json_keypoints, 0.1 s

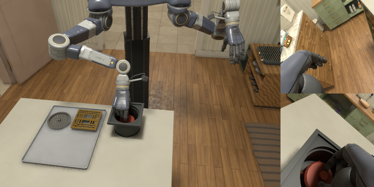R 505 -126 79, 0 2 -100, 97 -23 0, 15, tips 16 26 124, 16 68 125, 7 44 64, -10 42 58, -22 41 52. L 354 399 280, 0 0 -100, -100 0 0, 96, tips 15 12 123, 21 -106 124, 4 -106 125, -13 -107 122, -28 -104 102. Base. Camera 1313 -158 904, -76 9 -65, 13 99 -1
{"right": {"points": [504.9, -128.4, 199.0, 488.1, -122.0, 79.0, 522.0, -130.0, 78.9], "thumb": [16.5, 26.0, 123.9], "index": [15.7, 67.5, 125.3], "middle": [6.8, 44.1, 64.5], "ring": [-9.8, 42.0, 57.8], "little": [-21.9, 41.3, 52.2]}, "left": {"points": [354.7, 399.5, 399.8, 296.4, 399.1, 279.9, 412.4, 399.1, 279.6], "thumb": [15.1, 12.0, 123.1], "index": [21.1, -105.7, 124.2], "middle": [4.0, -106.2, 125.3], "ring": [-12.5, -106.9, 121.5], "little": [-28.1, -104.4, 102.2]}, "base": [0.0, 0.0, 0.000]}

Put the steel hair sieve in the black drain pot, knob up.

{"right": {"points": [504.4, -129.2, 222.6, 487.0, -122.6, 102.7, 522.5, -131.0, 102.6], "thumb": [16.2, 24.4, 123.9], "index": [15.7, 67.9, 125.3], "middle": [5.8, 43.7, 71.7], "ring": [-9.8, 40.8, 63.1], "little": [-21.4, 39.7, 56.6]}, "left": {"points": [354.6, 399.3, 399.8, 296.4, 399.0, 279.9, 412.4, 399.0, 279.7]}, "base": [-0.2, -0.2, 0.000]}
